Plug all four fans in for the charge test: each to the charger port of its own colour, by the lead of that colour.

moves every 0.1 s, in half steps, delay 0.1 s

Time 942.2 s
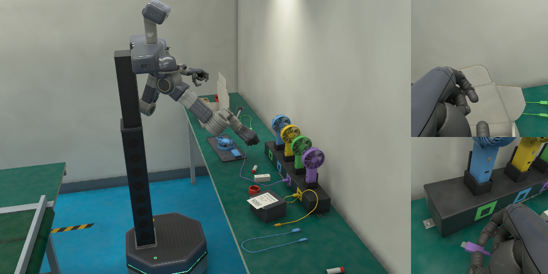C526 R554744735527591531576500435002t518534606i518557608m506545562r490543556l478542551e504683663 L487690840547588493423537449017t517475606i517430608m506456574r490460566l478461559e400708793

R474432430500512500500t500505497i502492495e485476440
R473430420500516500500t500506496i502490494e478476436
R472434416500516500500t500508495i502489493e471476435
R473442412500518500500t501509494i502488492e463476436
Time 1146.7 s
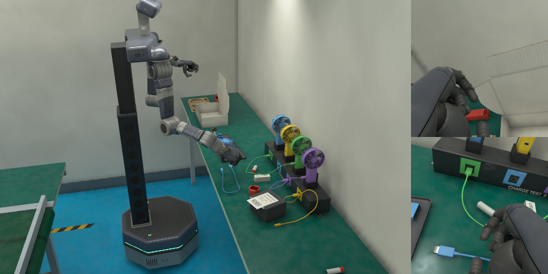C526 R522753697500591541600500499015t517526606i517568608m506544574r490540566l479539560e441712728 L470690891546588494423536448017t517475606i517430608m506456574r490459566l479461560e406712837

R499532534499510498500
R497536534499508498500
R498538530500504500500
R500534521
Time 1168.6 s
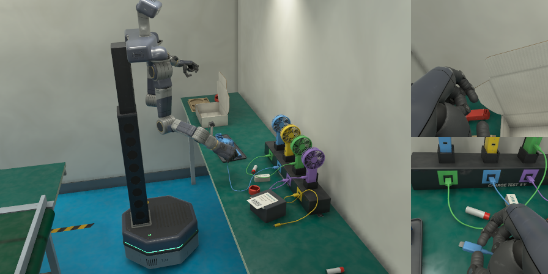C526 R520746698516586548595500468002t519534606i518557608m507545563r490543556l478542550e436713735 L470690891546588494423536448017t517475606i517430608m506456574r490459566l479461560e406712837

R520484505506536498500
R521484509504534499500
R522486510503534497500
R520486511503536497500
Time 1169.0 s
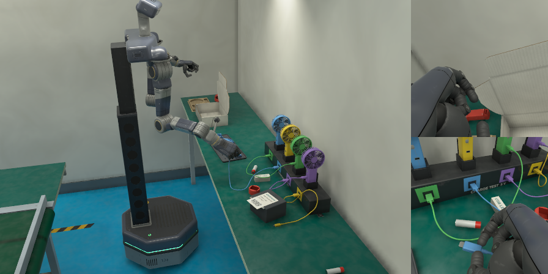C526 R526742699530585544583500444002t518534606i518557608m507545563r490543556l478542550e433713740 L470690891546588494423536448017t517475606i517430608m506456574r490459566l479461560e406712837

R520486513503536497500
R523486516501534498500
R526488518501534498500
R528486519503536497500
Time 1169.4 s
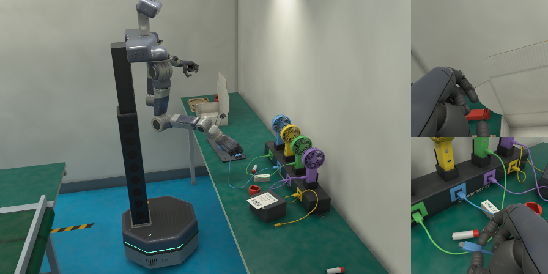C526 R533739702543583535563500422002t518534606i518557608m507545563r490543556l478542550e428713745 L470690892546588494423536448017t517475606i517430608m506456574r490459566l479461560e406712837

R529488523503536497500
R532488526501534498500
R539486526500534500500
R545486527500532500500
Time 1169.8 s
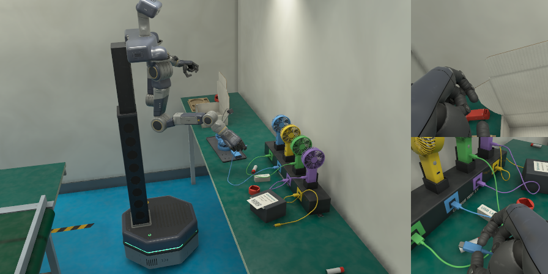C526 R540737706551582525544500410002t518534606i518557608m507545563r490543556l478542550e428713743 L470690892546588494423536448017t517475606i517430608m506456574r490459566l479461560e406712837

R551488527500530500500i501492495
R549490526500524500500t500505498i501493496
R543490521501518502500e554494462
R532492516501512502500e545492468
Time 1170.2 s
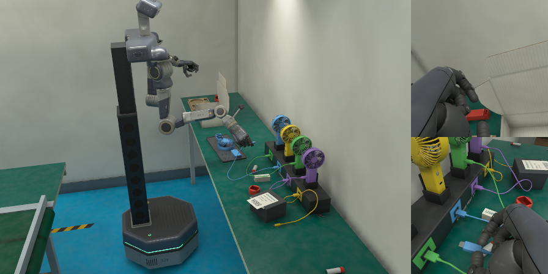C526 R552734712555583514524500403002t518534606i518557608m507545563r490543556l478542550e441712733 L470690891546588493423536448017t517475606i517430608m506456574r490459566l479461560e406712837

R521494509500510500500
R510496506500504500500
hold
hold
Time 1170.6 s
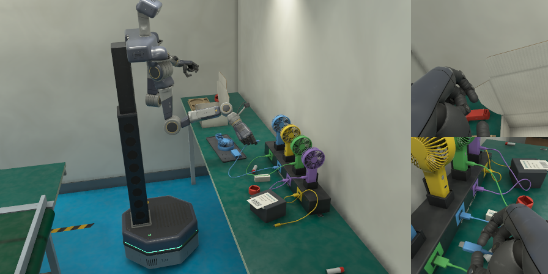C526 R555734713555583511520500402002t518534606i518557608m507545563r490543556l478542550e445711731 L470690891546588494423536448017t517475606i517430608m506456574r490459566l479461560e406712837

hold
R509500504499502502500
R521502507497504503500
R532502510493504506500
R537504512493506510500
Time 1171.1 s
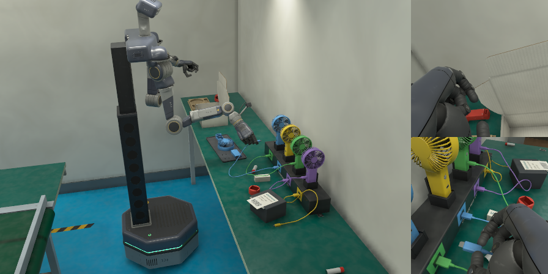C526 R558734714554584509519499402002t518534606i518557608m507545563r490543556l478542550e448711730 L470690891546588494423536448017t517475606i517430608m506456574r490459566l479461560e406712837

R539504514491508513500
R539504512491508513500
R534502511494506508500
R527500509497504503500
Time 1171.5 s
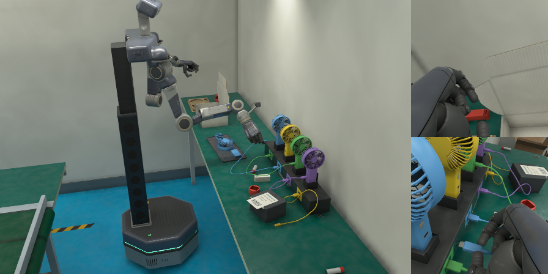C526 R566736717547588501514494401002t518534606i518557608m507545563r490543556l478542550e462706727 L470690891546588494423536448017t517475606i517430608m506456574r490459566l479461560e406712837

R518500505
R509498502
R504498501
hold
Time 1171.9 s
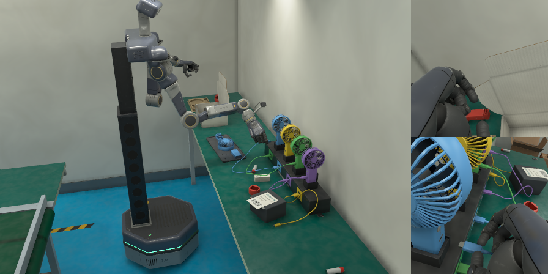C526 R571736718545589499512493401002t518534606i518557608m507545563r490543556l478542550e468703727 L470690892546588494423536448017t517475606i517430608m506456574r490459566l479461560e406712836

hold
hold
R507498502501500502500
R518496503
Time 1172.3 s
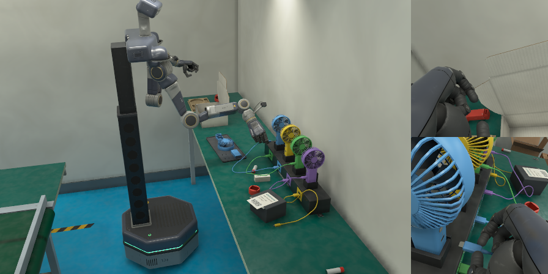C526 R571736718545589499512493401002t518534606i518557608m507545563r490543556l478542550e468703727 L470690891546588494423536448017t517475606i517430608m506456574r490459566l479461560e406712836

R520496503
R518498503
R513498502
R509498502
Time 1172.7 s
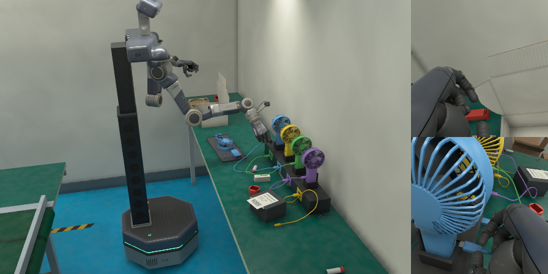C526 R576736719544590499512493401002t518534606i518557608m507545563r490543556l478542550e473701728 L470690891546588494423536448017t517475606i517430608m506456574r490459566l479461560e406712837

R506498500
R504498501
R502498501
R502498501
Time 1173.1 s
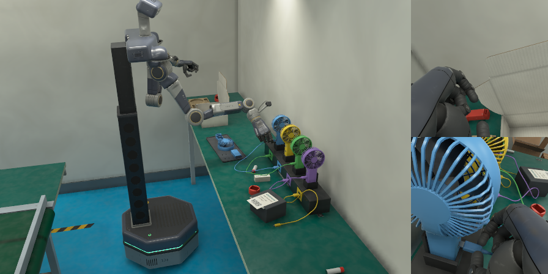C526 R578736719544590499512493401002t518534606i518557608m507545563r490543556l478542550e475699728 L470690891546588494423536448017t517475606i517430608m506456574r490459566l479461560e406712836

hold
Rt502506497i502492495
Rt502508496i502490494
Rt502509495i503489493
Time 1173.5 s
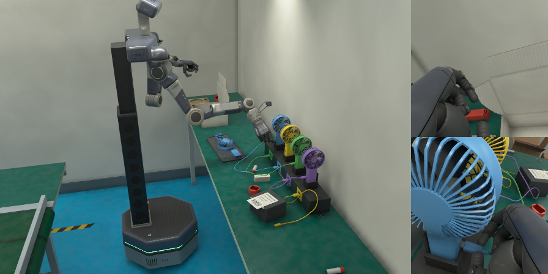C526 R578736719544590499512493401002t518534606i519557608m507545563r490543556l478542550e475699728 L470690891546588494423536448017t517475606i517430608m506456574r490459566l479461560e406712837

Rt501511495i502488493
Rt501512494i501487491
Ri496487490
Rt504509495i496490493
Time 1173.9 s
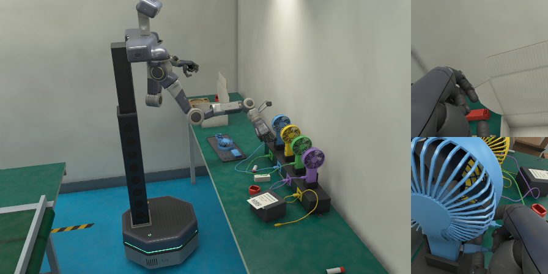C526 R578736719545590499512493401001t517534606i522556608m507545563r490543556l478542550e475699728 L470690891546588494423536448017t517475606i517430608m506456574r490459566l479461560e406712837

Rt504505498i500494496
Rt503505497
Rt502507496i500493495
Rt502509495i501491494l500500501
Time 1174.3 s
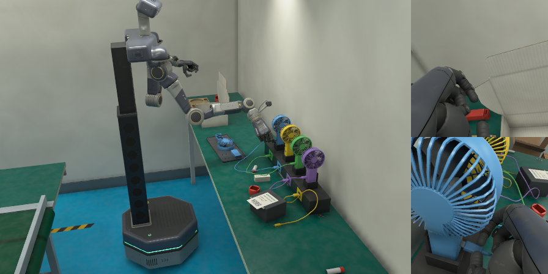C526 R578736719545590499512493401002t519533607i520556608m507545563r490543556l478542550e475699728 L470690892546588494423536448017t517475606i517430608m506456574r490459566l479461560e406712837

Rt502512493i502488492
Rt502513493i502487492
R500498500
Rt501513493i503488493
